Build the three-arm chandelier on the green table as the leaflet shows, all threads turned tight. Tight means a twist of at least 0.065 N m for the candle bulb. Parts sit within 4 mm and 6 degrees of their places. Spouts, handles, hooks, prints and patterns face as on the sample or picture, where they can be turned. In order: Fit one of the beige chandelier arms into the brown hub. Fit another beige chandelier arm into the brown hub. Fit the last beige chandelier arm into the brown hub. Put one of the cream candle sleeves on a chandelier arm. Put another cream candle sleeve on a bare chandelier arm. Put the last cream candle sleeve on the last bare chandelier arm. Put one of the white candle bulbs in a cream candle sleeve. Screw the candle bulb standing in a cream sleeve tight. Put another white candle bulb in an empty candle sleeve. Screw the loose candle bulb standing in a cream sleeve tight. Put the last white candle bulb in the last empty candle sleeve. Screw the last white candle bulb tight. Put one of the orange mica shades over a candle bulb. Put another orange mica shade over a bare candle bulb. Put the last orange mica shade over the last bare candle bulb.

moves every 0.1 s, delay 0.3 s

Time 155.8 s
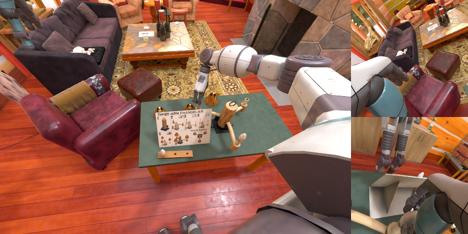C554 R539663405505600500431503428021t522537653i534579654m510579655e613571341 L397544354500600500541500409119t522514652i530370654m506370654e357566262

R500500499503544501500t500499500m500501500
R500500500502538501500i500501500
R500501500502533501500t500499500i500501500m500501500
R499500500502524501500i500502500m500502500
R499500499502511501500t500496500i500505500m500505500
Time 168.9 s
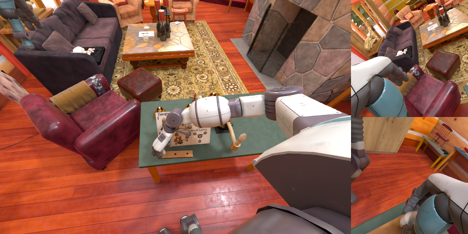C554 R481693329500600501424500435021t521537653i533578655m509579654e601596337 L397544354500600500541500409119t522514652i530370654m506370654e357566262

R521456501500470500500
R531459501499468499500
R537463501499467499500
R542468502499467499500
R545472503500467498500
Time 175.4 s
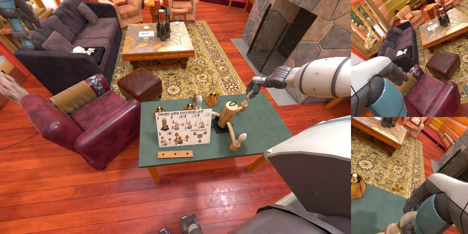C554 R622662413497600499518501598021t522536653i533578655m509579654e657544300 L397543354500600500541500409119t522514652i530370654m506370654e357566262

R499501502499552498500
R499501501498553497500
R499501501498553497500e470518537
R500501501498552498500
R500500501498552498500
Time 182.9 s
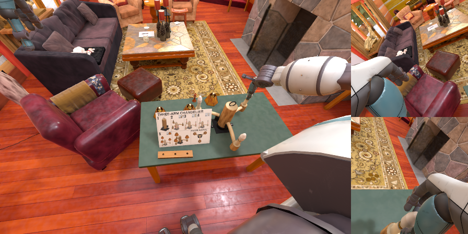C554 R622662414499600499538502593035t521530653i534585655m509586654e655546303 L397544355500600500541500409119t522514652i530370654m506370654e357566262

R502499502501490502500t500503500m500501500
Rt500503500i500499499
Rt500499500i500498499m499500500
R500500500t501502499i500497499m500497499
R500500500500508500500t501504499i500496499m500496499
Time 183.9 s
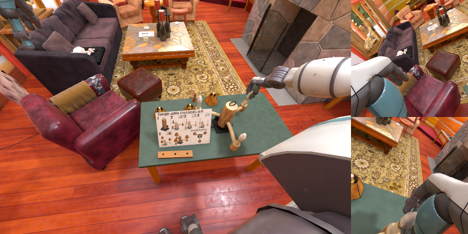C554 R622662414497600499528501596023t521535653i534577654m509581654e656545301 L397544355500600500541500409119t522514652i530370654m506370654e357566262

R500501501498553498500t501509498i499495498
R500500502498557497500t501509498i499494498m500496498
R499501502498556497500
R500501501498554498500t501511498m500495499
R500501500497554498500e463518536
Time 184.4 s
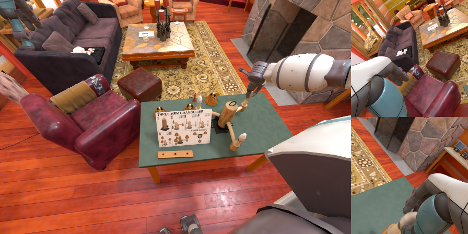C554 R623662414498600500593502536022t521536653i534576654m509580654e646552316 L397543354500600500541501409119t522514652i530370654m506370654e357566262

R500501500497554498500
R500501501497554498500t501508498i499496499m499497499
R501502500497554499500t500502499i500498499m500499499
R500502500498553499500t500499500i500500499m500500499
R500502500498546499500i500501500m500501500
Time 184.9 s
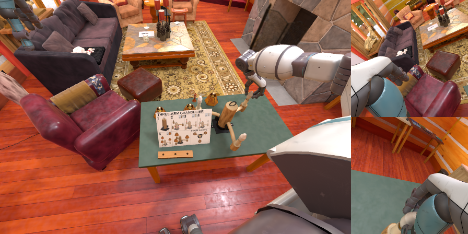C554 R624662415499600499581500441021t521536653i534577654m509580654e628562332 L397543354500600500541501409119t522514652i530370654m506370654e357566262

R500501499498537499500t500499500m500501500
R500501499499522500500t500499500i500501500m500501500
Rt500497500i500503500m500503500
Rt500494500i500509500m500505500
R499500500500497500500t501495500
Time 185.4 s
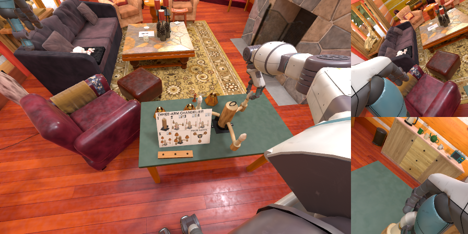C554 R624662415499600498520498402025t521534653i534578654m509581654e615570340 L397543354500600500541500409119t522514652i530370654m506370654e357566262

R499500500500485500500t501498500i500504500
R500500501500471500500
R500499501501459501500
R499499500501451501500
R499499499501447501500
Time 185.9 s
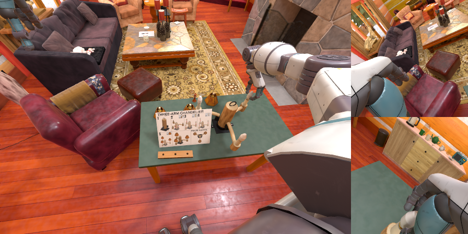C554 R624662415499600497540498409037t521529653i534586654m509586654e618568338 L397543354500600500541500409119t522514652i530370654m506370654e357566262

R499500499502447501500e535478475
R500500499502447502500
R499499499501446502500
R500499498501446501500
R500500498502447502500
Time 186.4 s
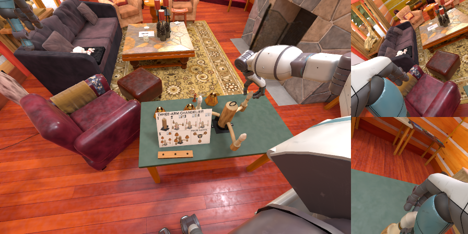C554 R623662415500600498598500480036t521529653i534586654m509586654e635558327 L397543354500600500541500409119t522514652i530370654m506370654e357566262

R501500498502447503500
R501499499502447503500
R501499499502447502500
R501499499502449503500t500502500
R502500499502457503500t500505500i500496500m500496500
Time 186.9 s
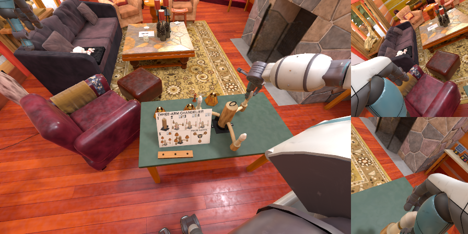C554 R622662414500600498570502572036t521529653i534586654m509586654e651549309 L397543354500600500541500409119t522514652i530370654m506370654e357566262

R503500500502465503500m500493500
R503499501501477502500t500504500i500496500m500496500
R502499501501490502500t500503500i500496500m500501500
Rt500503500i500496500
Rt500503500i500496500
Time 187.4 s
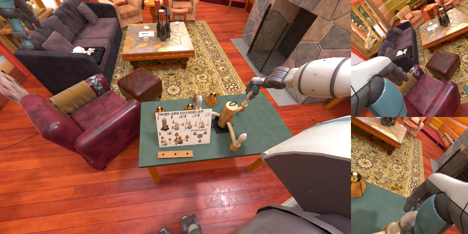C554 R622662413499600499507501600028t521534653i534582654m509582654e657544300 L397543354500600500541500409119t522514652i530370654m506370654e357566262

R500499501500501500500t500501500i499500500m500499500
R500500501500508500500t500504499i499499500m500497500
R500501500499520500500
R500500501499531499500t500505498i500497499m500497499
R499500502499540498500t501506499i500496499m500497499
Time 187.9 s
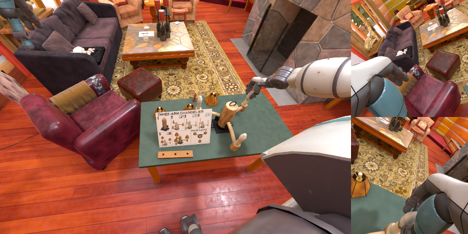C554 R622662413497600500507501600024t521536653i534580655m509582654e657543299 L397543354500600500541500409119t522514652i530370654m506370654e357566262

R499500502499547498500t501507499m500496499
R500500502499551498500t501508498i499496499e480514530
R500501502499553498500t501509498
R500500502499554497500t501510497i499495498m499496498
R501501501498555497500m499496499
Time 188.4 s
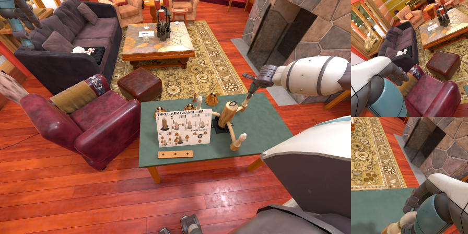C554 R623662414497600499573502568022t521537653i534579655m509581654e652549309 L397543354500600500541500409119t522514652i530370654m506370654e357566262

R500501501497555498500t501512497i499495499e464519538
R501501501497554498500m500496499
R501501501497554498500
R501501500498554498500t501508498i500496499m500497499
R501501500498554499500t501502500i500499500m500499500
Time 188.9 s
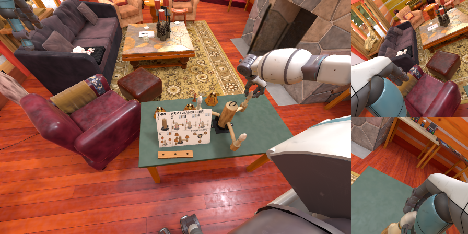C554 R623662415499600499597501475021t521537653i533578654m509580654e635558327 L397543354500600500541500409119t522514652i530370654m506370654e357566262

R501502500498552499500t501500500i500501500m500501500
R500502500498545499500t500499500
R500502499498535499500i500501500m500501500
R500501499499520500500t500499500i500502500m500501500
Rt500497500i500504500m500504500
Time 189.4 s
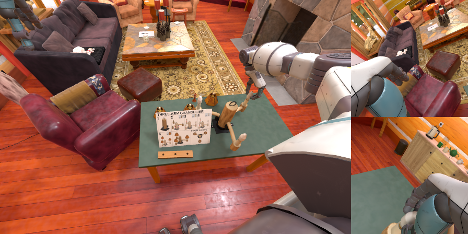C554 R624662415499600498543499410023t521536653i534579655m509581654e621566337 L397543354500600500541501409119t522514652i530370654m506370654e357566262

Rt501494500i500506500m500504500
R500500500500497500500t501495500
R499500500500484500500
R499500501500470501500
R499500501501458501500
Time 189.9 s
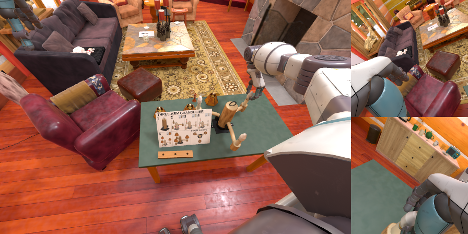C554 R624662415499600498521498402034t521531653i534585655m509585654e615570340 L397543354500600500541501409119t522514652i530370654m506370654e357566262

R500499500501450501500e530479482
R499499499501447501500
R499499499501446501500
R499501498502446502500
R500500498502447502500
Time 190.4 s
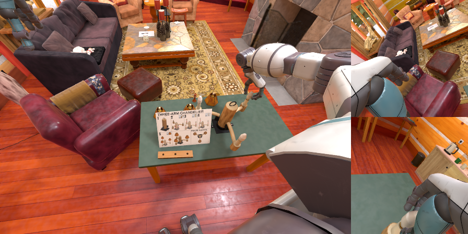C554 R623662415500600497584499445035t521530653i534586655m509586654e628562333 L397543355500600500541501409119t522514652i530370654m506370654e357566262

R500499499502447502500
R500499499502447502500
R501499499502447502500
R501499498502447502500
R501500498502447503500
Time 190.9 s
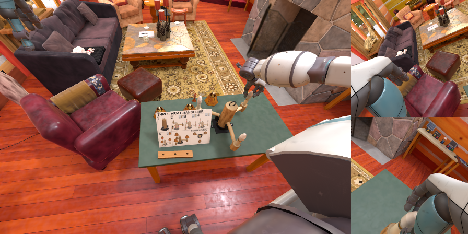C554 R622663414500600498591501541035t521530653i534586655m509586654e646553316 L397544355500600500541500409119t522514652i530370654m506370654e357566262

R501500499502450503500t500502500i500498500m500499500
R502499500501458503500t500505500i500495500m500496500
R503499500501466502500i500495500m500496500
R503499501502478502500t500504500i500495500m500496500
R502499502501491502500t500503500i500495500m500501500
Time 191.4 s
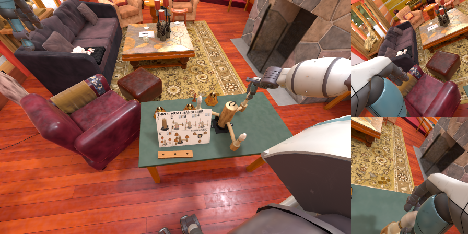C554 R622663413499600498522502597032t521532653i534584655m509584654e656545302 L397544355500600500541500409119t522514652i530370654m506370654e357566262

Rt500503500i500499500
Rt500499500i500499500m500499500
R500500500t500504499i499497499m500496499
R500500500500509500500
R500500500500521500500t500505499i499496499m500497499
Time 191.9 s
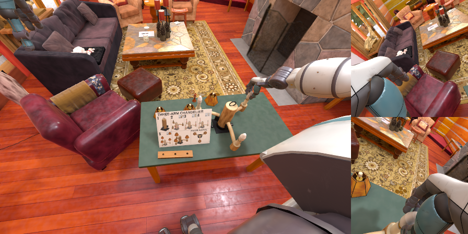C554 R622662413498600499502501600026t521535653i534580655m509583654e657544300 L397544354500600500541500409119t522514652i530370654m506370654e357566262

R499500501500532499500t501506499
R499500502499541499500t501507499i500495499m500496500
R499500502499548498500t501509498m500496499
R500501502499552498500t501510497i499495498e478515533
R500501502498554498500t501511497i499495498m500496498
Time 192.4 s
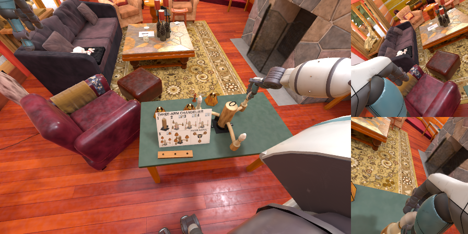C554 R622663414497600499544502590023t521536653i534578655m509580654e655546303 L397544355500600500541500409119t522514652i530370654m506370654e357566262

R500500502498556498500
R500501501498555497500
R500501501498554497500
R500500501497554498500
R500501501497554499500
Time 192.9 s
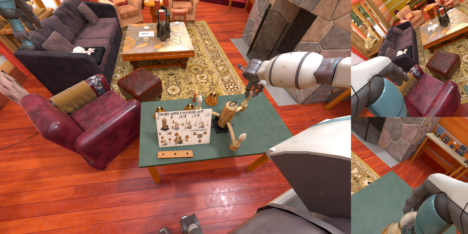C554 R623663415498600500599502513022t521536653i534577654m509580654e642555320 L397544355500600500541500409119t522514652i530370654m506370654e357566262

R501501501498554498500t501507498i499497499m500497499e462518530
R501501500498554498500t500501500i500499500m500499500
R500501500498552499500t500499500i500501500m500501500
R500501500498545500500
R500501500498534500500t500499500i500501500m500501500
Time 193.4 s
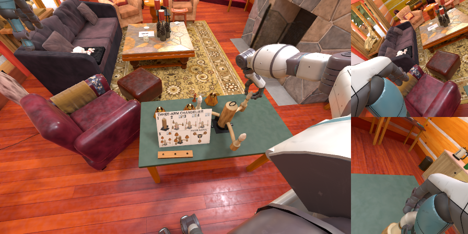C554 R624663415499600499565499424023t521536653i534578654m509580654e624565336 L397544355500600500541501409119t522514652i530370654m506370654e357566262

R500501499499518500500t500499500i500501500m500501500
Rt500496500i500504500m500504500
R500500500t500495500i500505500m500504500
R500500501500495500500
R500500501500483500500t501499500i500503500
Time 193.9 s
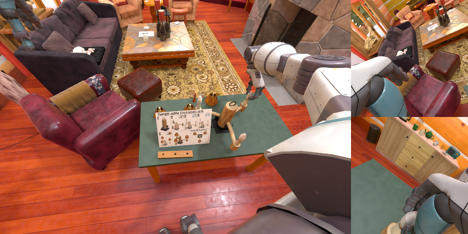C554 R624663415499600498519498402026t520534653i534580654m509582654e615570340 L397544354500600500541500409119t522514652i530370654m506370654e357566262

R499500500501468500500
R499499500501456501500i500502500
R500499499501450501500
R500499499501447501500
R499500499501446501500
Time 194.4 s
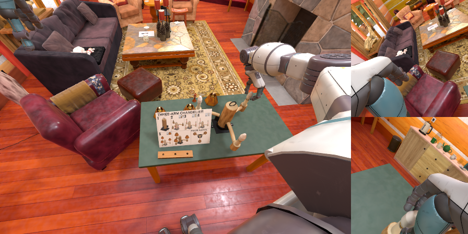C554 R624663415499600498558499419035t521530653i534585654m509586654e621566337 L397544354500600500541500409119t522514652i530370654m506370654e357566262

R499499499502447501500
R499499499502447502500
R500499499502447502500
R500500499502447502500t500499500
R501500498502446502500
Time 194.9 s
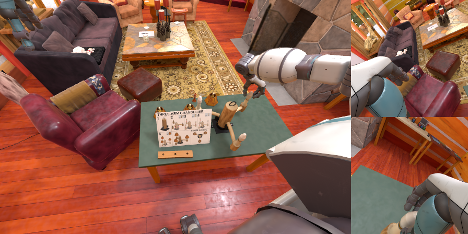C554 R623663415500600498600500505035t521530653i534586654m509586654e639557323 L397544354500600500541500409119t522514652i530370654m506370654e357566262

R501500498502446502500
R502499499502448503500
R502499499501451503500t500501500i500499500m500499500
R502499500501459503500t500505500i500496500m500496500
R502499501502467503500t500508500
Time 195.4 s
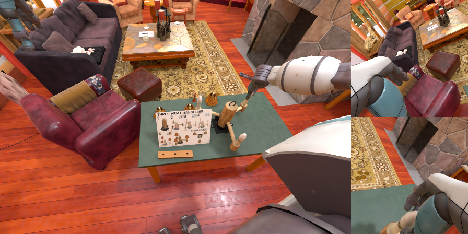C554 R622663414500600499551502586036t521530653i534586654m509586654e654547305 L397544355500600500541500409119t522514652i530370654m506370654e357566262

R502499501502480502500t500503500i500496500m500496500
R502499501501492501500t500503500i500496500m500501500
Rt500502500i500496500
Ri500496500
R501500501500502501500t500499500i499500500m500499500
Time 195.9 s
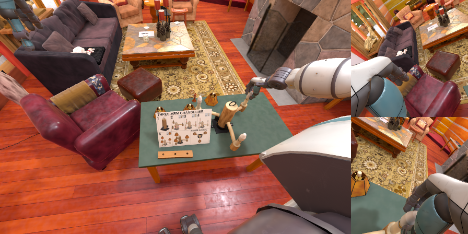C554 R622663413498600499502501600026t521535653i534581654m509582654e657544300 L397544354500600500541500409119t522514652i530370654m506370654e357566262

R500500501500511500500t501503499i499499499m500497499
R500501501499522500500
R500500501499533499500t500504499
R500500501500542499500t500505499i500497500
R499500502500548498500t500506499m500498500e484512525
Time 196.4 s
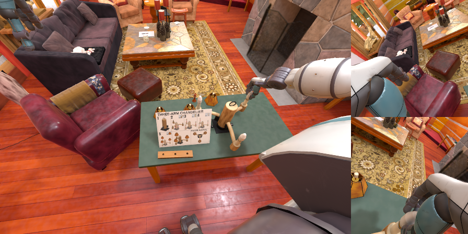C554 R622663413497600499518501598023t522537653i533579654m509581653e656544301 L397544355500600500541500409119t522514652i530370654m506370654e357566262

R500500502499552498500t500507498i500496499m500497499
R500500503498554498500t501508498
R501502501497554497500t501510498i499496499m500497499
R500501501497554497500i499496499e466519539
R501501501498554498500m500497500
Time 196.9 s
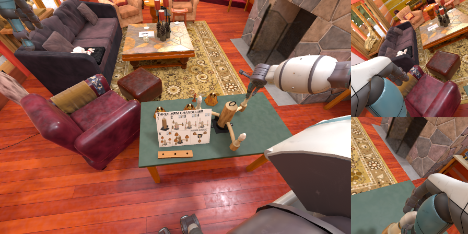C554 R622663415497600500587502549022t521537653i534578654m509580653e648551314 L397544355500600500541500409119t522514652i530370654m506370654e357566262

R501501501498554498500t501510498i499495499
R501501501497554498500m500496499
R501501500497554498500
R501502500498554499500
R501502500498551499500
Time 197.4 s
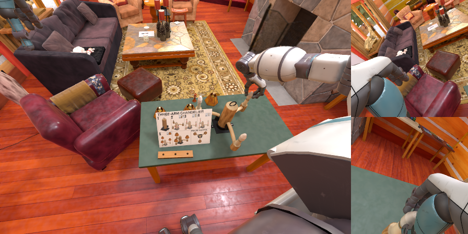C554 R624663415499600499588501453021t520537653i533578654m509580654e631561331 L397543354500600500541501409119t522514652i530370654m506370654e357566262

R500502499498544499500t506510498m499494498
R499502499498533500500t508510498i500499500
R500500500500498500500
Rt511509498m499492497
hold
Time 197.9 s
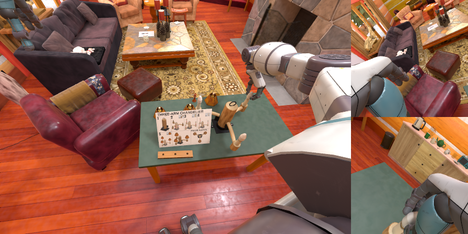C554 R625662415500600498529498404020t515538652i534574654m509583654e617568339 L397543354500600500541501409119t522514652i530370654m506370654e357566262

hold
hold
Rt508508498m500493498
Rt504504499m500497499
Rt500499500i500501500m499500500
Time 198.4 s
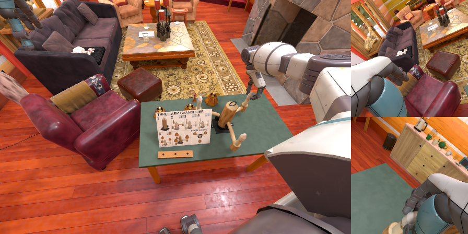C554 R625662415500600498537498407020t518539652i534575654m509583654e618568339 L397543354500600500541501409119t522514652i530370654m506370654e357566262

Rm500501500
hold
Rt501499500i500502500m500501500
Rt501498500i500503500m500502500
Rt501497500i500505500m500503500
Rt500498500
Rm500500499
Rt502498501i500503501m500499500
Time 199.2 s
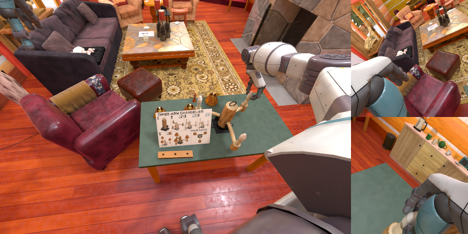C554 R625662415500600498536498407026t518535652i534578654m509585654e618568339 L397543354500600500541500409119t522514652i530370654m506370654e357566262

R499501500500490500500t502496500i500505500m500501500
R497502500500476501500t503497500i500504500m500500501
R497502500500462502500t502498500
R498500500501453501500t501500501
R499499499501453501500t501504501i499497501m500496500
